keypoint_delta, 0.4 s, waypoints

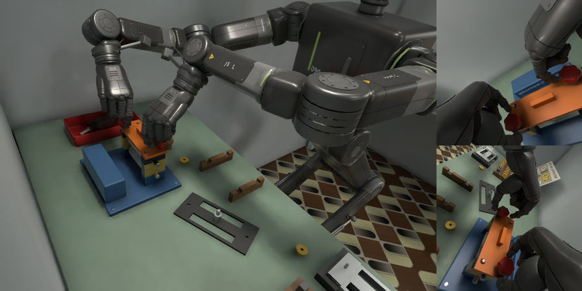R -190 403 608, 0 100 0, 49 0 -87, 23, tips 15 21 124, 15 73 125, 6 44 73, -10 40 63, -21 38 57. L -85 403 533, 0 100 0, 67 0 75, 23, tips 15 -21 124, 15 -73 125, 6 -43 73, -10 -40 64, -22 -39 59. Base. Camera 544, 9 60 80, 99 -14 0

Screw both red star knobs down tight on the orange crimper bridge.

R501500499491499490506500514t499499500i500500500m500500501r500500503l501500501 L501500501492500510512500487t500500500i500500500m500500501r500500501l501500499 B500501500
